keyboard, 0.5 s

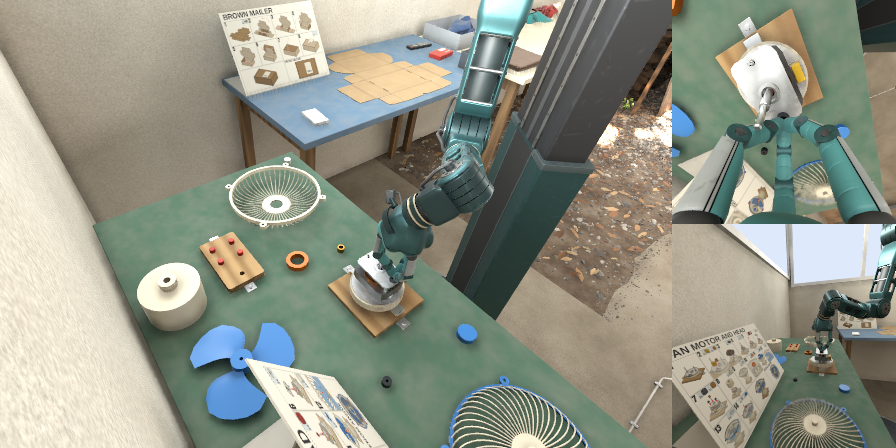R 148 573 465, 1 100 -1, 95 -2 -31, 0, tips 0 -7 152, 6 3 152, -6 3 152. Base. Camera 1479, 3 69 72, 100 -5 0

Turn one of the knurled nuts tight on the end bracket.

> f6 w1 q54 z11 middle 1 0 0
